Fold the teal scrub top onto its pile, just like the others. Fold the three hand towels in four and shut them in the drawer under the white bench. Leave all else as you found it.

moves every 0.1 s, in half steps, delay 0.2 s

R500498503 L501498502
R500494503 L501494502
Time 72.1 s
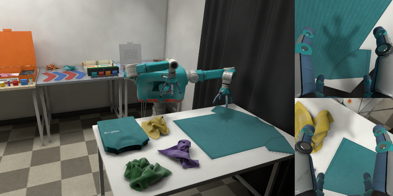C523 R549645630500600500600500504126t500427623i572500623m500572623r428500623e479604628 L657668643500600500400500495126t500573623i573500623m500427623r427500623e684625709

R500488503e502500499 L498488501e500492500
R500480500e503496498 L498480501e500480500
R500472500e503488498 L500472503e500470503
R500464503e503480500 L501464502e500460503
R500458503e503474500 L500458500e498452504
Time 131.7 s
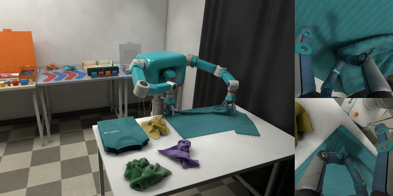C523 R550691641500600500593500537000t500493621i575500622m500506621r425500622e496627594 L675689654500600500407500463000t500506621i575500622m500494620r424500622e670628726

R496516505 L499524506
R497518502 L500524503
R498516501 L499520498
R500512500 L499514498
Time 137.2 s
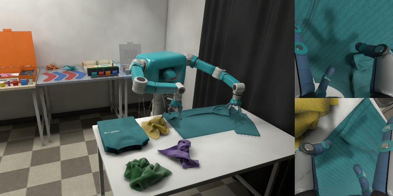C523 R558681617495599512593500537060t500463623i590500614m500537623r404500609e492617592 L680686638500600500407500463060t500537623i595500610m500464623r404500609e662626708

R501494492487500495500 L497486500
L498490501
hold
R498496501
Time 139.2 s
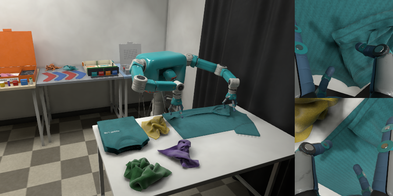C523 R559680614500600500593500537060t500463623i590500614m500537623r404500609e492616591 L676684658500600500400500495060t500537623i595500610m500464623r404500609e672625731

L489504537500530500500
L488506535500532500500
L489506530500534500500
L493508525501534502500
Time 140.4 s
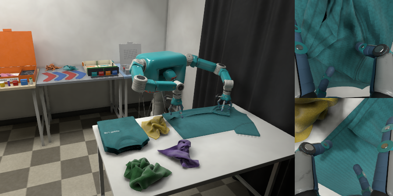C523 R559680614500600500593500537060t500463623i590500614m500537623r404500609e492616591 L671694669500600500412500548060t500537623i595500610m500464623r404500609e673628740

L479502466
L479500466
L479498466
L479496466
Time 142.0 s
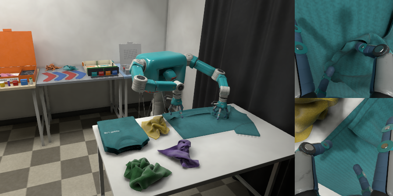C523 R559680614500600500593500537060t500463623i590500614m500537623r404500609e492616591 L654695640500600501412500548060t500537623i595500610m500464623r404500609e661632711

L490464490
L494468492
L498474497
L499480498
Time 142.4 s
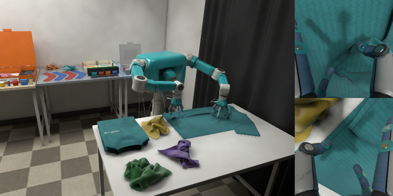C523 R559680614500600500593500537060t500463623i590500614m500537623r404500609e492616591 L652688637500600500412500548060t500537623i595500610m500464623r404500609e661629708

L498488501
hold
hold
L498498501
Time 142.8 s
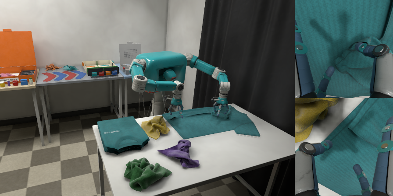C523 R559680614500600500593500537060t500463623i590500614m500537623r404500609e492616591 L652685636500600500412500548060t500537623i595500610m500464623r404500609e661628708

Le501494502
hold
hold
R496498505 L496498505 B502500500
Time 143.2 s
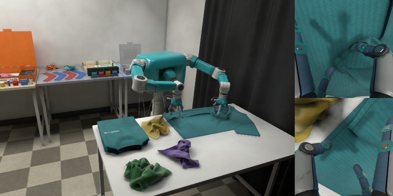C523 R559680614500600500593500537060t500463623i590500614m500537623r404500609e492616591 L652685636500600500412500548060t500537623i595500610m500464623r404500609e661627708

R494498509 L494498509 B504500500
R491498511 L494498512 B506500500
R489498515 L490496514 B508500500
R487498519 L487496519 B510500500
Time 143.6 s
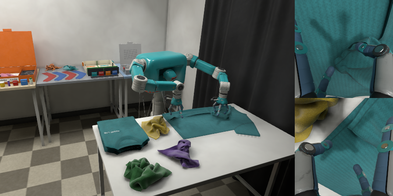C523 R559681614500600500593500537060t500463623i590500614m500537623r404500609e492616590 L652685636500600500412500548060t500537623i595500610m500464623r404500609e663628708

R485498520 L485498520 B512500500
R485496523 L485498523 B513500500
R483496524 L483496524 B514500500
R482498527 L482496527 B515500500
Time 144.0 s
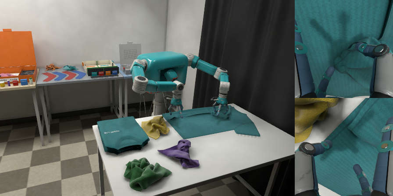C523 R559680614500600500593500537060t500463623i590500614m500537623r404500609e494616586 L652685636500600500412500548060t500537623i595500610m500464623r404500609e667629707

R481498528 L481496528 B516500500
R480498527 L482498527 B516500500
R481498525 L482498527 B516500500
R482498527e496496498 L480498527 B516500500
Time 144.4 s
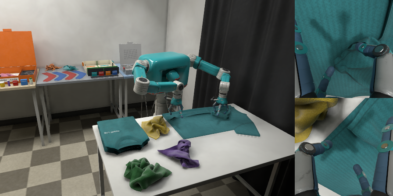C523 R559680614500600500593500537060t500463623i590500614m500537623r404500609e496617580 L652685636500600500412500548060t500537623i595500610m500464623r404500609e673629706

R482498527 L481496525 B515500500
R485496523 L485498523 B514500500
R483496522 L485498523 B513500500
R487498519 L487496519 B511500500
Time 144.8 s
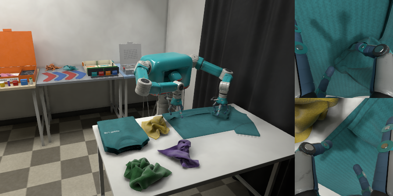C523 R559680614500600500593500537060t500463623i590500614m500537623r404500609e500617575 L652685636500600500412500548060t500537623i595500610m500464623r404500609e678630704

R488498518 L489496515 B509500500
R490496514 L492496513 B507500500
R493496510 L494498512 B505500500
R496498505 B503500500
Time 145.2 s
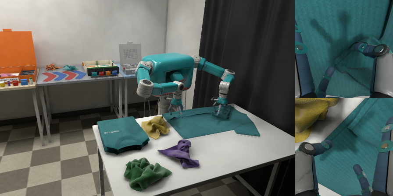C523 R559680614500600500593500537060t500463623i590500614m500537623r404500609e502617572 L652685636500600500412500548060t500537623i595500610m500464623r404500609e681631702

hold
R501498502 L501496504 B500500499
B500500497
R501496502 L501498504 B500500494
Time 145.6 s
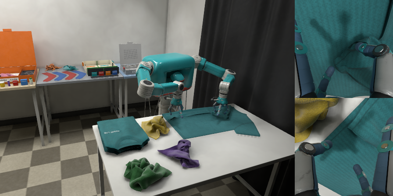C523 R559681614500600500593500537060t500463623i590500614m500537623r404500609e503617571 L652685636500600500412500548060t500537623i595500610m500464623r404500609e681631702

R503496500500498500500 L501498504500498500500 B500500490
R502498503 L502496506 B500500488
R505498504500498500500 L504496509500498500500 B500499487
R508498501500496500500 L505498514500496500500 B500499486
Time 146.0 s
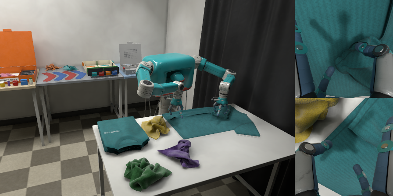C523 R559680614500600500593500536060t500463623i590500614m500537623r404500609e501617572 L652685635500600500412500548060t500537623i595500610m500464623r404500609e682631701

R511496502 L508498517500494500500 B500498484
R512496503499494498500 L509496518 B500498482
R514498502499494498500 L509496521500494500500e510492520 B500497481
R514498501500494500500 L512498524500492500500e512492524 B500496481
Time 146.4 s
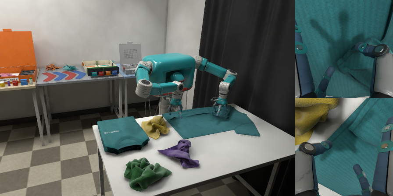C523 R558680614500600500594500534060t500463623i590500614m500537623r404500609e498618575 L651685634500600500413500549060t500537623i595500610m500464623r404500609e684630698

R517498502500492500500 L512498527500492500500e512494527 B500495479
R518498503500492500500 L513498528500494500500 B500494478
R520498504500492500500 L514496528500492500500 B500493478
R521498502500492500500 L513498529500492500500 B499493477
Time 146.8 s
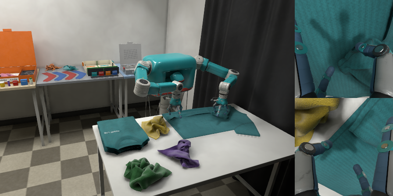C523 R557680614500600500594500534060t500463623i590500614m500537623r404500609e495618579 L651685633500600500414500550060t500537623i595500610m500464623r404500609e687629695

R521496502500492500500 L515498530500492500500 B499492476
R521496504500492500500 L515496533500490500500 B499491475
R523498503500490500500 L516496532500490500500 B500490476
R523498502500490500500 L518498533500490500500 B500489476
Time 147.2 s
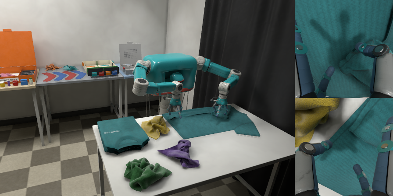C523 R557680614500600500595500533060t500463623i590500614m500537623r404500609e493618583 L650685632500600500414500551060t500537623i595500610m500464623r404500609e691628692

R523498502499490499500 L516498533500490500500 B499488477
R524498503498490499500 L517498536500490500500 B499487477
R523496507500490500500 L516496537500492500500 B499486474
R520498504500492500500 L516498531500492500500 B499485476
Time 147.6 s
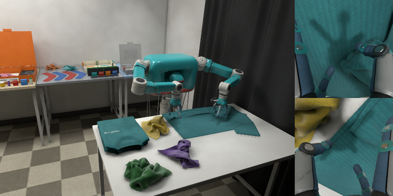C523 R557681613500600500594500533060t500463623i590500614m500537623r404500609e491618588 L651685632500600500414500550060t500537623i595500610m500464623r404500609e694626690

R522498502500492500500 L515498530500490500500 B500484476
R520496503500492500500 L514496531500490500500 B500483477
R520496503500490500500 L515496531500492500500 B500482481
R522498503498490499500 L517498534500492500500 B500482480
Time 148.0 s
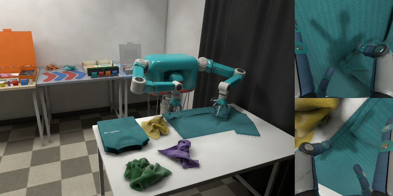C523 R557680614500600500595500532060t500463623i590500614m500537623r404500609e489618592 L650685632500600500414500551060t500537623i595500610m500464623r404500609e697624687

R518498505498492499500 L513498531500492500500 B501481481
R517498504500494500500 L512498525500492500500 B501480483
R515498503500494500500 L512496522500494500500 B501479484
R517496504500494500500 L511498524500494500500 B502479485
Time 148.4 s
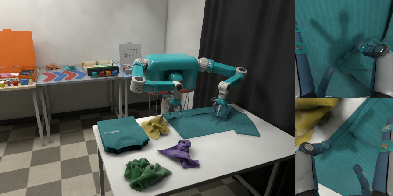C523 R557680614500600500594500534060t500463623i590500614m500537623r404500609e489619596 L651685634500600500413500550060t500537623i595500610m500464623r404500609e699621687

R512496503500494500500 L508496521500494500500 B502478487
R511498502500494500500 L507498519500494500500 B502477491
R511498504500494500500 L509498520500496500500 B502477492
R508496502 L505498515500498500500 B503477493
